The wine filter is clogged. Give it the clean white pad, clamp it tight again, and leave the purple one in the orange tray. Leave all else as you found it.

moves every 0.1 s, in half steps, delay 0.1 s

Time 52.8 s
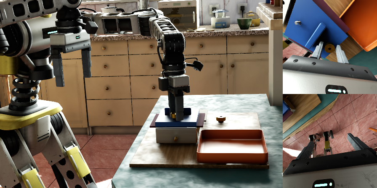C514 R453563555500600500453500412110e393520516 L521599581501600500519500402042e508535651

L500500500501610501500
L500500500500610500500
L500500500500610500500
L500500500500604500500
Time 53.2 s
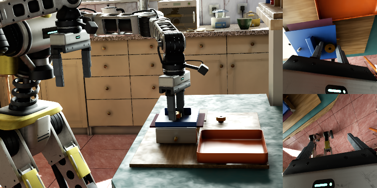C514 R453563555500600500453500412110e393520516 L521599581500600500440500420042e508536651

L499500499500564500500
L500500500500522500500
hold
hold
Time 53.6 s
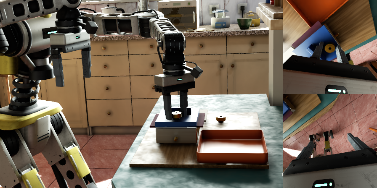C514 R453563555500600500453500412110e393520516 L521599581500600500414500449042e508536651

L500500500500500500460
L500500500500500500460
L500500500500500500469
hold
L500500500500492500500
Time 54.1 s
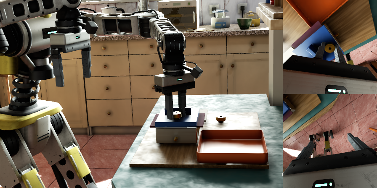C514 R453563555500600500453500412110e393520516 L521599581500600500414500449031e508536651

L500500500500454500500
L500500500500412500500
L500500500500392500500
L500500500500390500500
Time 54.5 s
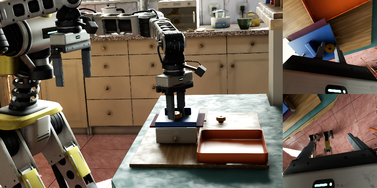C514 R453563555500600500453500412110e393520516 L521599581500600500436500423031e508536651

L500500500500390500500
L500500500500390500500
L500500500500388500500e501490499
L500500500500388500500
